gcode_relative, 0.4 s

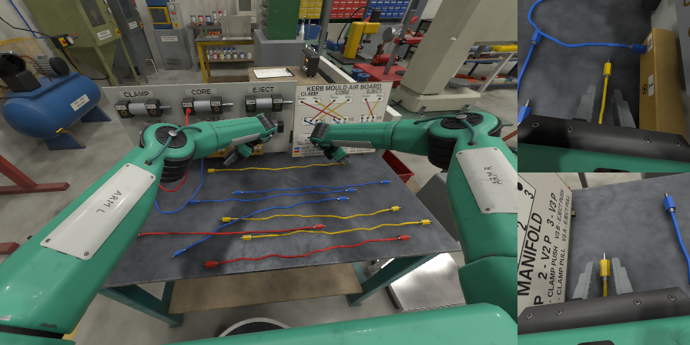R 724 -452 829, 5 -71 -70, -100 -8 0, 26. L 730 61 867, 1 70 -71, 100 -1 0, 26. Base. Head -6 44. Camera 139 -10 1364, 71 -7 -70, -10 -100 0

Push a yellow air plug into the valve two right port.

T1 G91 G1 X-0.5 Y0.3 Z-11.8 A0.0 B0.0 C0.2 S25.6
